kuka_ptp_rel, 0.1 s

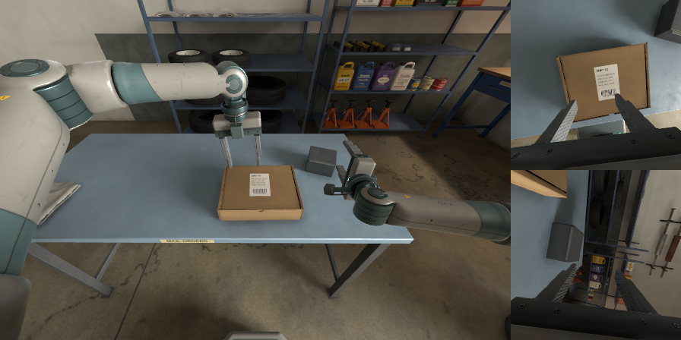R joints 66 59 -87 136 -11 -85 3, 655 -309 178, 97 -14 -19, 19 -3 98, 84. L joints 104 22 -97 95 104 -82 72, 612 36 184, 0 -9 -100, 1 -100 9, 83. Torso joints 649. Base. Head 0 42. Camera 139 -2 581, 74 0 -67, 0 -100 0

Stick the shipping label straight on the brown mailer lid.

R: PTP_REL {A1 0.45, A2 0.66, A3 0.32, A4 0.14, A5 1.10, A6 0.54, A7 -0.30}
R: GRIP(91.2)
L: PTP_REL {A1 0.10, A2 1.94, A3 0.58, A4 -0.53, A5 0.42, A6 -0.63, A7 -2.39}
L: GRIP(89.7)
